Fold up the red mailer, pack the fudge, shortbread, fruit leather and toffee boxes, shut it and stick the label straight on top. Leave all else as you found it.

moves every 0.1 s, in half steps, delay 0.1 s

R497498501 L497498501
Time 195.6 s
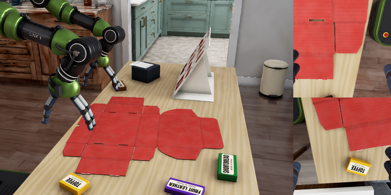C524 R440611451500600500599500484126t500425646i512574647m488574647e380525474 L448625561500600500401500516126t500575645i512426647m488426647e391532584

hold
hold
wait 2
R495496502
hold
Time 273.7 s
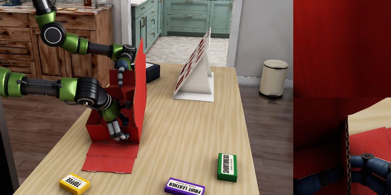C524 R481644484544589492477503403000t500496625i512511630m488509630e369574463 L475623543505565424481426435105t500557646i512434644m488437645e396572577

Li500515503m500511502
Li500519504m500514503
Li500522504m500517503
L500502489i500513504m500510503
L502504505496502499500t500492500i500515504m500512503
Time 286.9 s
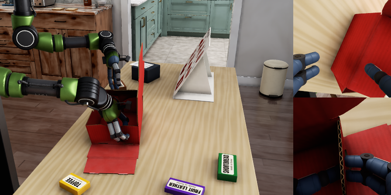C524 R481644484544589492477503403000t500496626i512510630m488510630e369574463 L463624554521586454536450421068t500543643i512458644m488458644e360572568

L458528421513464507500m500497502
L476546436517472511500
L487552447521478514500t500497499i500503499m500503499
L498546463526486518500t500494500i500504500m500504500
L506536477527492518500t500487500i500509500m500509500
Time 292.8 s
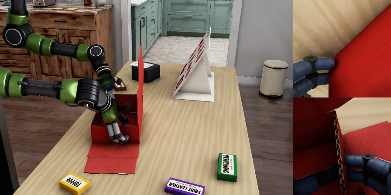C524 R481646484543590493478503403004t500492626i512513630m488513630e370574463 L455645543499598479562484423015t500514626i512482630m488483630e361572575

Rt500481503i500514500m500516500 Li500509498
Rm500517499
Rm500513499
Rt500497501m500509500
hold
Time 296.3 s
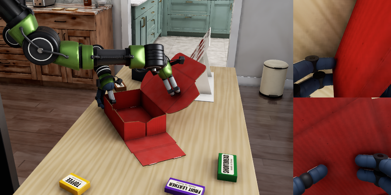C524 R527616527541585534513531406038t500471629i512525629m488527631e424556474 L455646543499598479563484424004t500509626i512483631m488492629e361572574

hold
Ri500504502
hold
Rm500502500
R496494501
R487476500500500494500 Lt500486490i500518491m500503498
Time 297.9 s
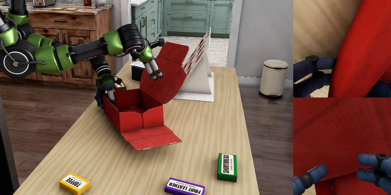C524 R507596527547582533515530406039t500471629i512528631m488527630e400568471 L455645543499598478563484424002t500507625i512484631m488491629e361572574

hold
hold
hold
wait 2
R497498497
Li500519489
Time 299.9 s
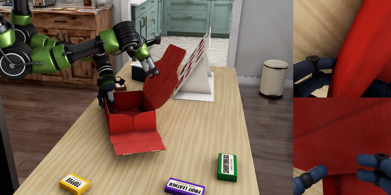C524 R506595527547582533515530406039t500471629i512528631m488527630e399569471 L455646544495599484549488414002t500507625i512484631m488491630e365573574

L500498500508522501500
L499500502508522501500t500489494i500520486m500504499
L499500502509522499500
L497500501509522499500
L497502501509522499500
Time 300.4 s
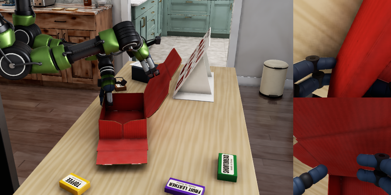C524 R506595527547582533515530406039t500471629i512528631m488527630e399569471 L455646545492599491536494407002t500507625i512484631m488491630e369573574

L497502501506516500500
hold
hold
hold
R483500524504506512500t500497500i500502499m500503500
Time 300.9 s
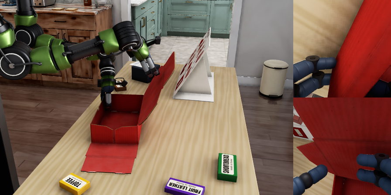C524 R506595527547582533515530406039t500471629i512528631m488527630e399569471 L455646545491600496526499404002t500506626i512484631m488491630e371574574

R467508545506514524500 Li500521485m500504499
R454534569511520536500t500498500i500502500
R446562580515522541500
R442578592517526547500
R440582597520526550500
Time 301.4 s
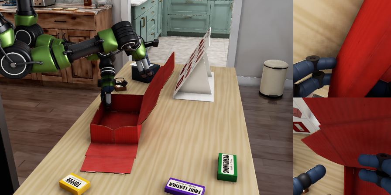C524 R499601537535587534499537407044t500469629i512530631m488530630e398569474 L455646545491600496526499404002t500506626i512484631m488491630e371574574

R442588596521526548500
R448590586519522541500
R462568559513516528500
R478538532
R490514511504504506500
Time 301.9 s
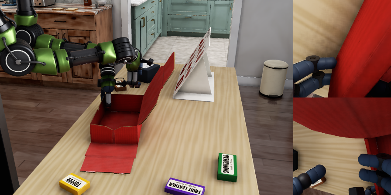C524 R489617553516590540475543413044t500469629i512530631m488530630e399568477 L455646545491600496526499404002t500506626i512484631m488491630e371574574

hold
hold
hold
R496516499500502500500
R497532497
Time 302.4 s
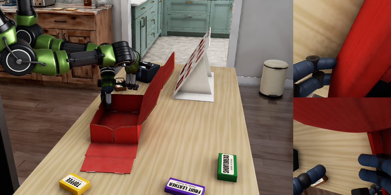C524 R488619555514590542472544415044t500469629i512530631m488530630e398568478 L455646545491600496526499404002t500506626i512484631m488491630e371574574

R495540496 Lt500490494i500521484m500503500
R498536495
R498530495
R498526495
R499522496
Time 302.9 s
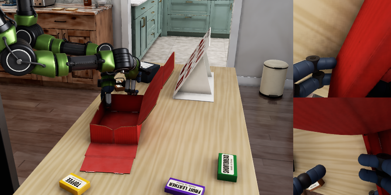C524 R488626554514590542471544415043t500469629i512529630m488529630e399568478 L455646545491600496526499404001t500506626i512484631m488491630e372574574

R499528496m500501501
R499534496m500502502
R499538496i500504502m500504503 L499500497
R499542496i500506503m500505505 Lt500490495i500521484
R499546496i500508504m500507506
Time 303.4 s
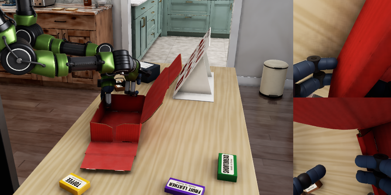C524 R488627553514590540471543415039t500469629i512525628m488525626e399568478 L455646545491600496527499404000t500506625i512486631m488492630e372573574

R499544497i500509505m500509507
Ri500511506m500511508 Lt500492496i500517490
Ri500513507m500512509 Lt500497498i500506496m500501500
Ri500515507m500513510 Lt500501500i500499500m500499500
Ri500516507m500515510 Lt500502499i500498500m500498500
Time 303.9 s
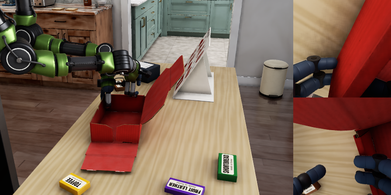C524 R488628553514591539470541414038t500469629i512524627m488524626e400567478 L455646545491600496527499404000t500505627i512485631m488492630e372574574

Ri500516507m500515510 Lt500503500i500497500m500496500
Ri500517507m500516510 Lt500505500i500496500m500495500
R498542499i500518507m500516510 Lt500516502i500490500m500486500
Ri500518507m500517510 Lt500519503i500493500m500485500
Ri500519506 Lt500519502i500498499m500490500
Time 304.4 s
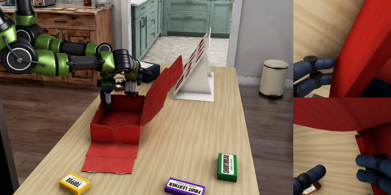C524 R488627553514591538470541414041t500469629i512526629m488527629e400567478 L455646545492600496526498404011t500511627i512480631m488486630e372574574

Ri500519506m500517509 Lt500513501m500497500
Ri500520506 Lt500502501
Rm500517509 Lt500496501
Ri500521506 Lt500494500
Ri500522506m500518508 Lt500496500
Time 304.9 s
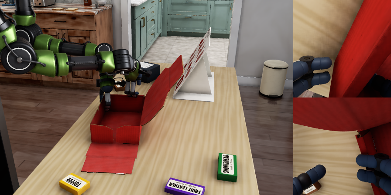C524 R488627553514591539470541414041t500469629i512527630m488527629e400567478 L454646545492600496526498404033t500528629i512478630m488477630e371574574

hold
Ri500523506
Ri500523506m500518508
Ri500523506
Ri500524506
hold
Ri500524506
hold
Ri500525506
hold
Ri500525506
Ri500525506m500517508 L508504501
L510506501
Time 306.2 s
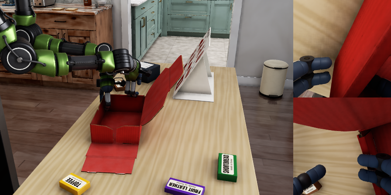C524 R488627553514591538470541414043t500469629i512529630m488529630e400567479 L454646545492600496526498404029t500524629i512478630m488477630e372574574

Ri500525506 L511506500
hold
hold
hold
R495522496i500525505
R494496492t500502500i500511504m500506505
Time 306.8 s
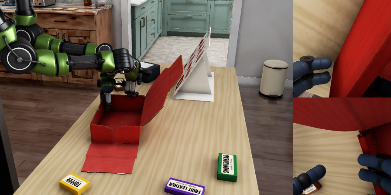C524 R488627553514591538470541414043t500469629i512529631m488530630e400567479 L455646545492600496526498404029t500524629i512478630m488477630e372574574

R490476469504494499500t500503499i500501500m500500501
R484462439503490499500t500508497i500493497m500494496
R473452403498486499500t500513494i500486495m500488494
R465452377494484500500t500515492i500485494m500486493 L494492498t500504500i500495500m500496500
R459462360490482503500t500495503i500501501m500502501 L494462500t500513505i500487505m500487505
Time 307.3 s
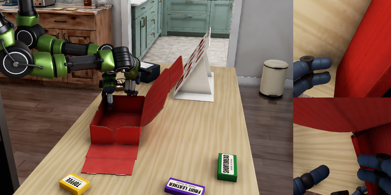C524 R487623546513591539473541413032t500476627i512526629m488526630e396570474 L457647545491599496526498404029t500524629i512478630m488477630e372574574

R461470352489480502500 L498428499t500517512i500483512m500483512
R465472349486480503500 L503402497
R465474347486480503500 L510394489501502498500t500508507i500492507m500492507
R465476347486480503500 L529414468503514497500
R465480347486480503500 L551438442505528493500
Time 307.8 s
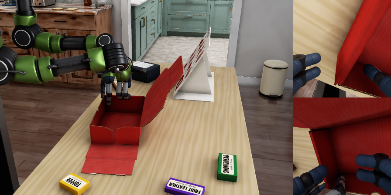C524 R479615515506594533486534407038t500472629i512527630m488527631e387572465 L457631544492600496526498403065t500542641i512460642m488459642e372574574

R466492346486484503500 L571462421506540489500
R470504345486490503500 L578480413507544487500
R474520346486494503500 L573506420506540489500
R476530347486498503500 L560532432503534491500
R478536348487498502500 L537566456
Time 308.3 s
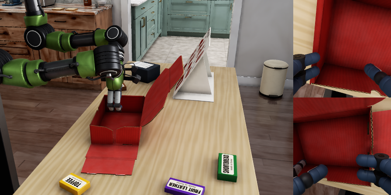C524 R474615488503596527493527404038t500472630i512527630m488527631e385573462 L469625531498600501503501400066t500542642i512459643m488459642e387573571

R477538350487500502500 L519590477
R477540350487500502500 L505598493
R478546354487500502500 L498592499
R482564377 L497574501
R487582406491500501500 L497556501
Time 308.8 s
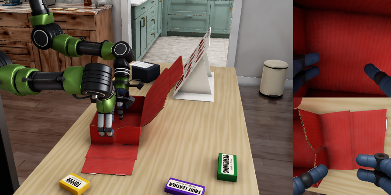C524 R470622458502598519494519402038t500472630i512527630m488527631e386572458 L474641525500600502494502400066t500542642i512459643m488459642e394572568

R490600443 L499534502
R493602472
R497578490
hold
R502518501
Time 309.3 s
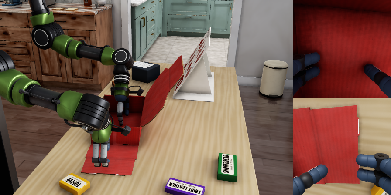C524 R468641445501599516494516402038t500472630i512527630m488527631e389571454 L474646525501600501494501400065t500541641i512459642m488459642e395572568

hold
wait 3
Lt500501502
R503500503
hold
hold
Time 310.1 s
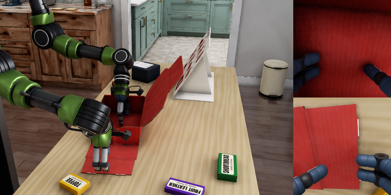C524 R468642445502599516494516401038t500472630i512527630m488527631e389571454 L474646525500600500494500400065t500541641i512459642m488459642e395572568

Lt500502501m500501501
R502500501
hold
L499518504504500499500
hold
R503512497
R506530489499498502500 Lm500500501
R507542486
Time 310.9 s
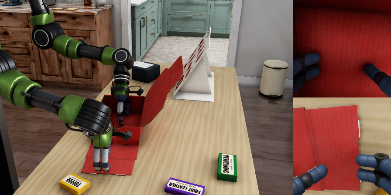C524 R468643445501599516494516401038t500472630i512527630m488527631e390571454 L474646525501600500493501400065t500542641i512459642m488459642e395572568

R506542489 Lt500502502
R504534495
R502520501
R501508509
R501504520 Lt500503501
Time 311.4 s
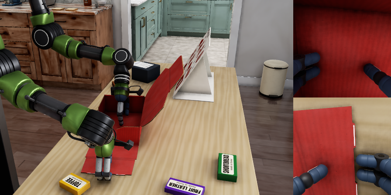C524 R469649444501599515494515401038t500472630i512527630m488527630e394570452 L474646525501600500493500400065t500541642i512459643m488459643e395572568

R502504524
R501504520502500501500
R499502515i500499501
R499500510
R499498508m500496501 Lt500504501
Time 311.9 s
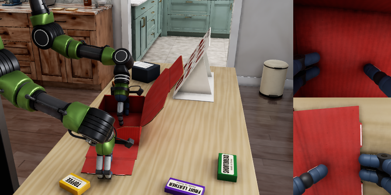C524 R469649446501599515494515401042t500472630i512531631m488531631e393570453 L474646525501600500493500400065t500541641i512459643m488459643e395572568

R499494508i500496500m500495500
R499490508i500495500
R499486508i500494499m500493499
R500480511509500499500i500493498
R500472511522500499500i500492498m500492498
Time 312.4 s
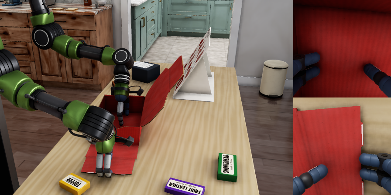C524 R469647446501599516494516401043t500472630i512532632m488532632e392570453 L474646525501600501493501400065t500541641i512459643m488459643e395572568

R500464513533500497500i500491498m500491497
R501460515539498497500i500490497m500490497 Lt500505501
R501456526535498498500i500489497m500489496
R501450539i500489496m500488496
R500448553i500489497
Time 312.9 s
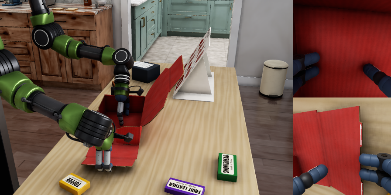C524 R470640447502594534495534406042t500472630i512530631m488530631e394570450 L475646525501600501493501400065t500540641i512459643m488458643e395572568

R502452566i500489497m500489497
R500466566504500501500i500491499 Lt500507501m500503500
R501484551i500495501m500495501 Lt500508501
R499502532506500502500t500497500i500503503m500503503
R498516518508500501500i500507504m500506504 Lt500507502
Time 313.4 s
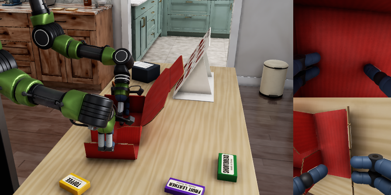C524 R470631458502593537495537407030t500471630i512519626m488519626e391571454 L475646526501600501493501400065t500542641i512460642m488459642e395572568

R498526512513500500500t500495501i500512506m500512506
R499532510515500499500i500514507m500514507 Lt500507502
R498536512517500500500t500495503i500519510m500518510 Li500498501
R497542514519500500500t500496504i500519511m500519511
R497546514521500501500t500495506i500527515m500526515 Li500498500
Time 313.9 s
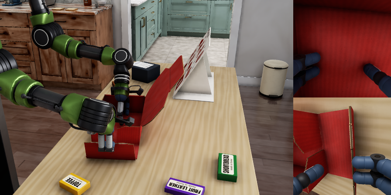C524 R470631458503590544495544410040t500464632i512521625m488521625e392570453 L475646525501600500493500400064t500541641i512460643m488459642e396572568

R496552516521500501500t500496505m500527515
R506504500500500500500t500504496i500524511m500524511 L506504500500500500500
Rt500507494i500526511m500526511 Lt500509501
Rt500506494i500526509m500525509 L506504500i500501500
R504512512m500516504
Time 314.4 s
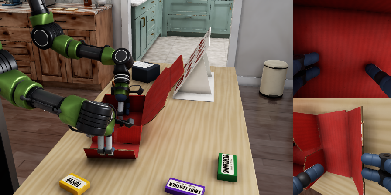C524 R471631456503590544495544410061t500468631i512545636m488545636e393571452 L476646525502600500494500400070t500546642i512458643m488459642e395572568

Ri500504501m500503501 L497504501502500501500t500503500
R495500507504500499500i500497501m500494500 Lt500502500
Ri500492500m500488499 Lt500501500i500501500m500501501
Ri500488499m500485498 Lt500499500
Ri500486498m500483497 Lt500499500
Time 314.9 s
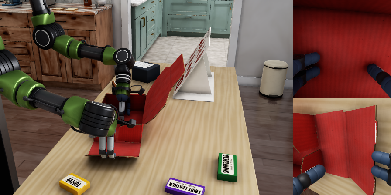C524 R472631457503589545495545411063t500468630i512548636m488548636e393570452 L476646525501600500494500400070t500547642i512459643m488459643e395572568

Ri500485496m500484496 Lt500498500
Ri500485495m500485496 Lt500498500
Ri500488495m500488496 Lt500497500m500503500
Ri500491497m500492498
Ri500495498 Lt500496500
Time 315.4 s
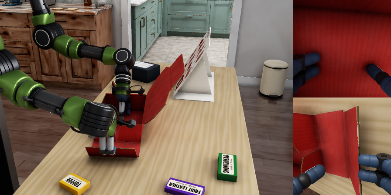C524 R472631457503589545495546411043t500468630i512528630m488528629e393570452 L476646525501600501494501400069t500545642i512459643m488458643e395572568

hold
Ri500501501m500500501 Lt500496499m500503499
Ri500504502m500502502 Lt500496499m500504499
R496502494504500501500i500505502m500503502
R493504483506498500500i500505502m500504502
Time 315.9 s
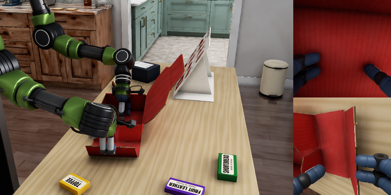C524 R472631457503589546495546411042t500468630i512527630m488527630e393570452 L476646525501600500494501400064t500541641i512459642m488461642e395572568

R492508476508498501500t500497501i500508503m500507503 Lm500501500
R493514472509498499500t500499500i500503501m500504502
R495520479509500499500t500495505i500505505m500506505 Lm500499500
R497524490509500499500t500498503i500502502m500503502
R498524506509500499500t500495507i500505506m500505506 L494500506m500499501
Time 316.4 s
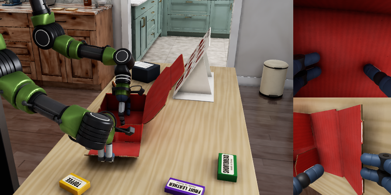C524 R471634453503586551496551414052t500465632i512534634m488534634e396569449 L476646525501600501494501400064t500541641i512459642m488461642e395572568

R500524519509500499500t500498502i500501502m500502502 L492496512503498503500t500500501m500498501
R502522530509500499500t500495506i500505506m500505506 L490498516
R500520540509500499500t500498502i500501502m500502502 L491506514504498501500
R501518551511500500500t500496506i500504506m500504506 L494514511504498501500
R501516562511500500500 L495522509
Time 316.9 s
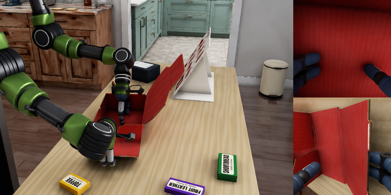C524 R471639457503583556496556417063t500460639i512539640m488540640e398568448 L475646527500600502495502400065t500542641i512459642m488460643e395572568

R501512556511500500500 L495524507t500499500
hold
R500504517 Lt500499501
Lm500499500
hold
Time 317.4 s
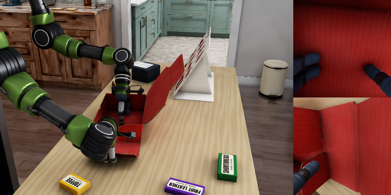C524 R471640465503579561496561421068t500457643i512543644m488543644e399568450 L475646527500600501495501400066t500543641i512459642m488459642e395572568

Lt500498502
hold
L494526504
L495534502
Rm500498500 L496536501i500500501
Ri500498500 L495536502m500500501
Ri500498501
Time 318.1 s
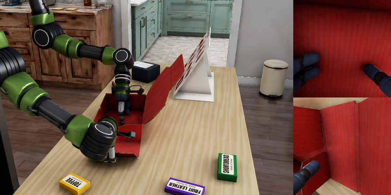C524 R471640465503579561496561421068t500457643i512543644m488543644e399568450 L475646526501600500495500400066t500541641i512458642m488458642e395572568

Lt500500502i500502501
hold
Ri500498500 Li500503501m500502501
Lt500501503
R504502508
R505502515497500501500 Li500504501m500503502
R507502522 Lt500502503
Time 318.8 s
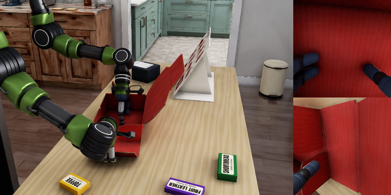C524 R471640466503580560496561421068t500457643i512542644m488542644e399568450 L475646526500600500495500400066t500540641i512457642m488458642e396572568

R508502524496500501500
R508502520i500498499 Li500505501m500504501
R506502513497500501500t500499501i500498500m500499501 Lt500503502
R505494510
R505484510i500497502m500497502 Lm500504501
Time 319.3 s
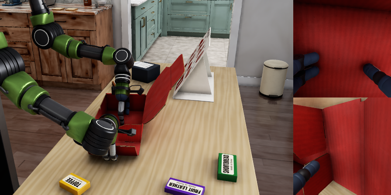C524 R471641468503581559496559419070t500457643i512544644m488544644e398569451 L475646526500600500495500400066t500541642i512458643m488458643e396572568

R505474510 Lt500503502i500505500
R505468510503500499500t500499502i500496503m500496503 Lt500504502i500506500m500505501
R504462512504500499500t500498502
R505456517506500500500i500495502
R506450525506500500500t500498500
